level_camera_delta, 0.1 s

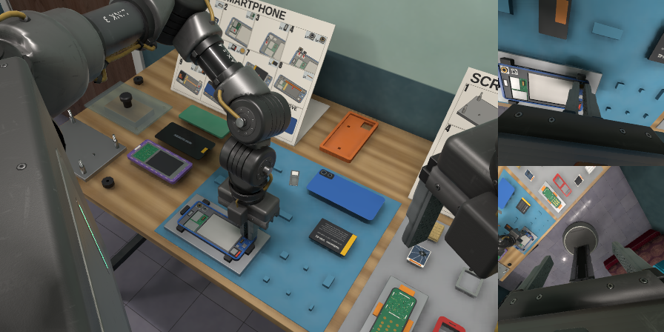R 160 305 159, 0 100 0, 43 0 -90, 110. L -7 752 530, 0 100 0, 81 0 -58, 8. Base. Camera 787, -1 73 69, 100 1 0

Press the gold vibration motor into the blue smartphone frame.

R500500500 L501502500501499500499 B500500500
